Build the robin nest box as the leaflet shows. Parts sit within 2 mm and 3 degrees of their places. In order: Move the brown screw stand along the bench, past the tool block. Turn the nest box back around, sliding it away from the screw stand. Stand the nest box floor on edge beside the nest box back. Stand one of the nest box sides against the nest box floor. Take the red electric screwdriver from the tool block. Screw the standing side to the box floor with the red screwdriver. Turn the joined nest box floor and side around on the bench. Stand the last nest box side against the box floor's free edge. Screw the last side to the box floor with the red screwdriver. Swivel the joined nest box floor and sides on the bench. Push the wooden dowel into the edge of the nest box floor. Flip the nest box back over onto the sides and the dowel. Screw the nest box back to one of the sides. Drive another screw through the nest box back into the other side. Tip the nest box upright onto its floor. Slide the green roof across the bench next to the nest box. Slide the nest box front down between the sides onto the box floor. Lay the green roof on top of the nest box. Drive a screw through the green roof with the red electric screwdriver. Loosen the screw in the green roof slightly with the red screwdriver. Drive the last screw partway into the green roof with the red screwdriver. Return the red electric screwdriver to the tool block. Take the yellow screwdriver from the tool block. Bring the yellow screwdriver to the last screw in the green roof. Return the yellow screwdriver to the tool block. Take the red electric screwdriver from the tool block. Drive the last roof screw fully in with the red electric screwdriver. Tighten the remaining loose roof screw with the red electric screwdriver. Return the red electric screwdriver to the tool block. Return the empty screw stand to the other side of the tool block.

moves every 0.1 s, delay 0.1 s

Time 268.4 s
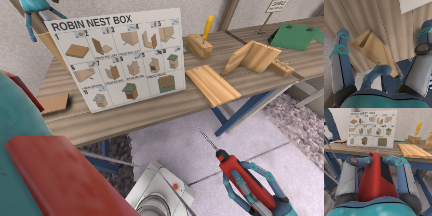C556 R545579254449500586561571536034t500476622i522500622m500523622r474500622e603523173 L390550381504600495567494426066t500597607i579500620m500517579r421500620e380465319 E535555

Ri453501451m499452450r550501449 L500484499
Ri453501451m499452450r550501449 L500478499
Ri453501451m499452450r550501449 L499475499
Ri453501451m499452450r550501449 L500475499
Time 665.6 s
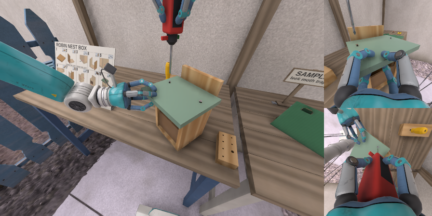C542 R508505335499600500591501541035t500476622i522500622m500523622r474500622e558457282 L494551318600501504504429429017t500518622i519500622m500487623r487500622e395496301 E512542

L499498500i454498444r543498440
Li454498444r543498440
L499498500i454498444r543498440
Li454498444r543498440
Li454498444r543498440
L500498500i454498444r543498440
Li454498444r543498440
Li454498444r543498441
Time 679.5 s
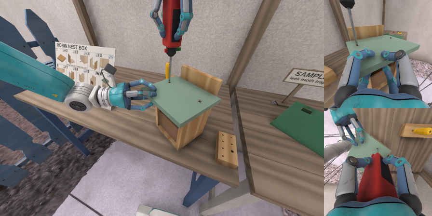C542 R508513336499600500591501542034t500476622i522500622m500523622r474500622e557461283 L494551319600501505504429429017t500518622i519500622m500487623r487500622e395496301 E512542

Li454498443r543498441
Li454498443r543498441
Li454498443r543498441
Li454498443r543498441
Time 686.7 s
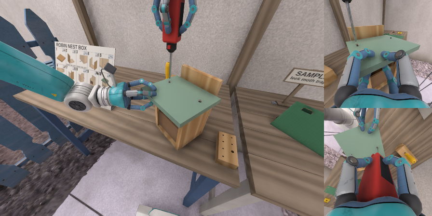C542 R508510336499600499544501590034t500476622i522500622m500523622r474500622e556459282 L494551319600501504504429429017t500518621i519500622m500487623r487500622e395496301 E512542

R499497498
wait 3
R500499498
R500500498
R500501498
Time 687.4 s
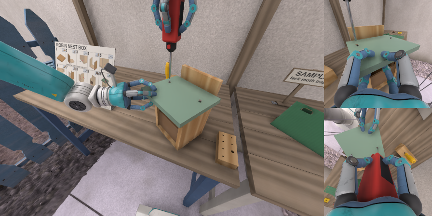C542 R508510336499600499544501590034t500476622i522500622m500523622r474500622e556460282 L494551319600501504504429429017t500518621i519500622m500487623r487500622e395496301 E512542

R500501498
R500501498
R500501498
R500501499
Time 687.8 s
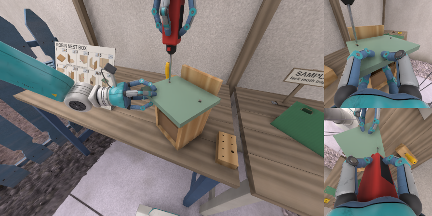C542 R508512336499600499544501590034t500476622i522500622m500523622r474500622e557460282 L494551319600501504504429429017t500518621i519500622m500487623r487500622e395496301 E512542

R500501499
R500501499
R500501498
R500498499
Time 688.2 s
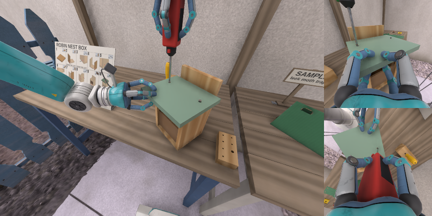C542 R508513336499600500544501590034t500476622i522500622m500523622r475500622e557461282 L494551319600501505504429429017t500518621i519500622m500487623r487500622e395496301 E512542

R500497499
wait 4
R500498498
R500501498 Lt500465470i454499446m500544440r543499443
R500504498
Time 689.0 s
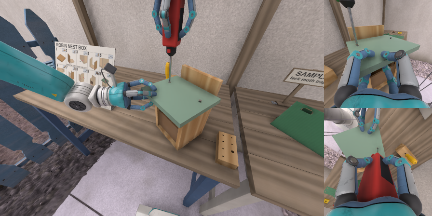C542 R508513336499600499544501590034t500476622i522500622m500523622r475500622e557461282 L494551319600501504504429429017t500518621i519500622m500487623r487500622e395496301 E512542

R500506499
R500509499
R500512499
R500514499
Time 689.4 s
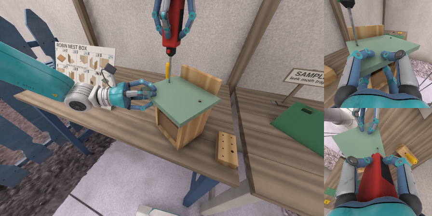C542 R508513336499600500545501589034t500476622i522500622m500523622r474500622e557461282 L494551319600501505504429429017t500518622i519500622m500487623r487500622e395496301 E512542

R500516499
hold
R500517499
hold
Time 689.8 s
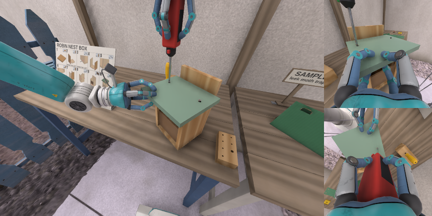C542 R508513336499600500545500589034t500476622i522500622m500523622r474500622e557461283 L494551320600501505505429429017t500518622i519500622m500487623r487500622e395496301 E512542

hold
hold
hold
R500518499
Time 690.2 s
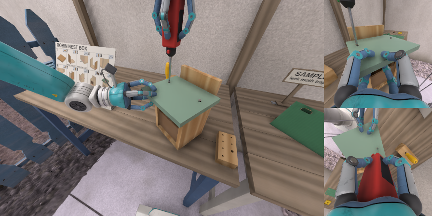C542 R508513336499600500546500589034t500476622i522500622m500523622r474500622e557461283 L494551320600501505505429429017t500518622i519500622m500487623r487500622e395496301 E512542

hold
hold
R500519499
R500520499
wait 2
R500521500
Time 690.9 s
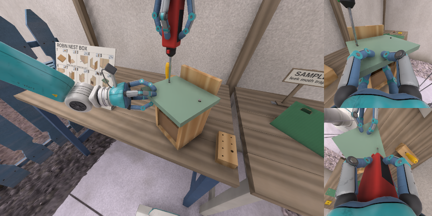C542 R508513336499600500547500588034t500476622i522500622m500523622r474500622e557461283 L494551320600501505505429429017t500518622i519500622m500487623r487500622e395496302 E512542

hold
R500522499
hold
hold
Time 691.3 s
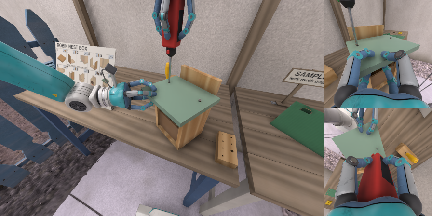C542 R508513336499600500547500588034t500476621i522500621m500523622r474500622e557461283 L494551320600501505505429429017t500518622i519500622m500487623r487500622e395496302 E512542

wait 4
R500513499
R500505499
R500500500
R500496499
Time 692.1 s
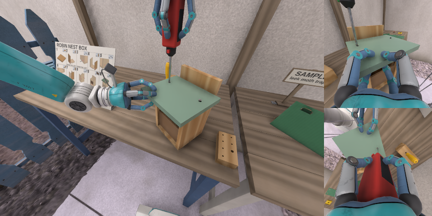C542 R508513336499600500546501589034t500476622i522500622m500523622r475500622e557461282 L494551319600501505504429429017t500518622i519500622m500487623r487500622e395496301 E512542

R500492498
R500489498
hold
hold
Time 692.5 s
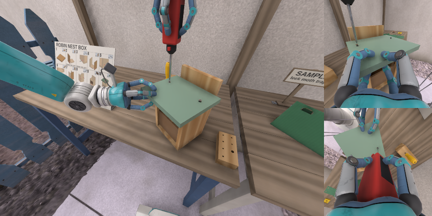C542 R508510336499600499544501590034t500476622i522500622m500523622r474500622e557459282 L494551319600501505504429429017t500518622i519500622m500487623r487500622e395495301 E512542

Lt500466471i454499446r543499442
hold
R499497498
R499494498500498500500
R500492496500496500500
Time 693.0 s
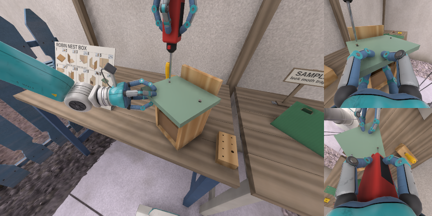C542 R508510336499600499542501591034t500476622i522500622m500523622r474500622e556459282 L494551319600501505504429429017t500518622i519500622m500487623r487500622e395496301 E512542

R503490489500493500500
R505489480500489500500
R509491468500486500500
R512493458500484500500
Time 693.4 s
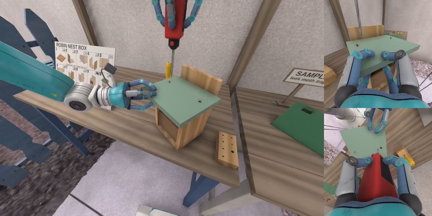C542 R510507328499600499528501596034t500476622i522500622m500523622r475500622e566457282 L494551319600501505504429429017t500518622i519500622m500487623r487500622e395496301 E512542

R514495450500483500500
R515496446500483500500
R515497446499484500500
R515498445499484500500
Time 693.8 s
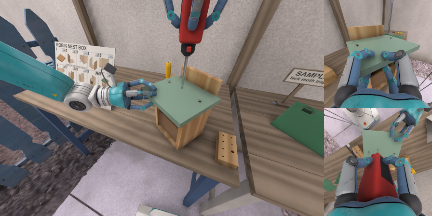C542 R516505307499600500504500600034t500476622i522500622m500523622r475500622e583457280 L494551319600501505504429429017t500518622i519500622m500487623r487500622e395496301 E512542

R513499446499483499500
R513501449499483499500
R512509456500483500500
R509519465500483500500
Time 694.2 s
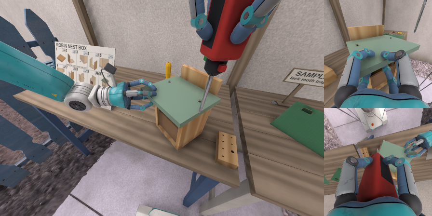C542 R521507286499600500479500598034t500476622i522500622m500523622r475500622e593458277 L494551319600501505504429429017t500518622i519500622m500487623r487500622e395496301 E512542

R505531478499483500500
R501540489499483500500
R500545495500484500500
R499545499500485500500
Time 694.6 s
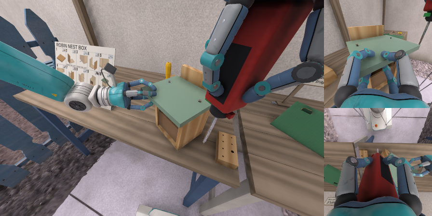C542 R522524280500600499455501589034t500476622i522500622m500523622r475500622e595469276 L494551319600501505504429429017t500518622i519500622m500487623r487500622e395496301 E512542

R498539502500488500500
R496531504500492500500
R495520505500495500500
R496511505
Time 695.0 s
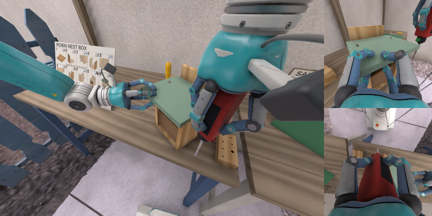C542 R521539282500600499443501582034t500476622i522500622m500523622r475500622e593478276 L494551319600501505504429429017t500518622i519500622m500487623r487500622e395496301 E512542

R497504503
R498501502
hold
hold
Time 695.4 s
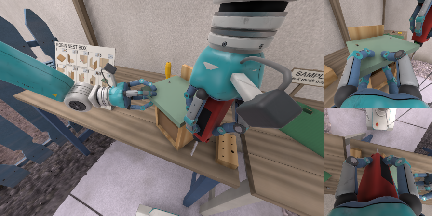C542 R520541283500600499443501582034t500476622i522500622m500523622r475500622e592479277 L494551319600501505504429429017t500518622i519500622m500487623r487500622e395496301 E512542

R499497499
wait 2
R499498500
R498498501
R497498502
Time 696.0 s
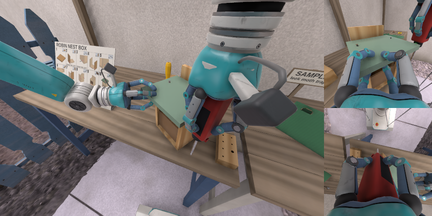C542 R520541284500600499443501582034t500476622i522500622m500523622r475500622e591479277 L494551319600501505504429429017t500518622i519500622m500487623r487500622e395496301 E512542

R497497503
R497497503
R497497502
R497498502
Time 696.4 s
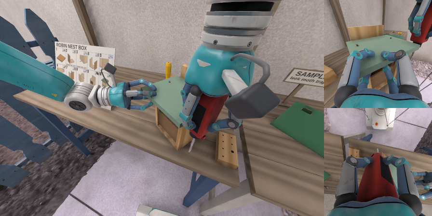C542 R519541285500600498443501582034t500475622i522500622m500523622r475500622e590479277 L494551319600501505504429429017t500518622i519500622m500487623r487500622e395496301 E512542

R497498502501500500500 Lt500466473i454499446m500544439r543499442
R497498502 Li454499446r543499442
Lt500466472i454499445r543499441
hold
